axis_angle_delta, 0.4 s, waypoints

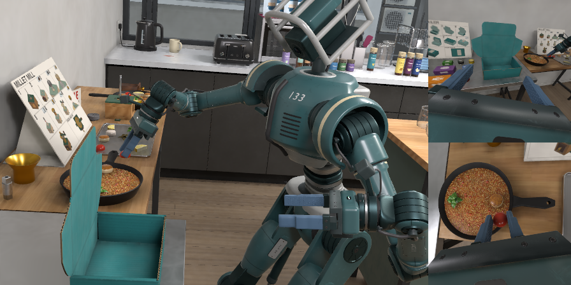R 521 -208 91, 52 -2 -85, -4 -100 -1, 31. L 343 447 222, 83 -53 -17, -56 -82 -15, 110. Base. Camera 764 1106 621, -35 -87 -34, -94 34 8

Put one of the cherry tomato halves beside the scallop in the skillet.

right position: 1.6 3.5 -4.0; rotation: 0.04 -0.34 0.94 3.0; gripper: 2.8
left position: 0.0 0.0 0.0; rotation: -0.90 -0.27 -0.34 0.1
base: 0.0 0.0 0.0
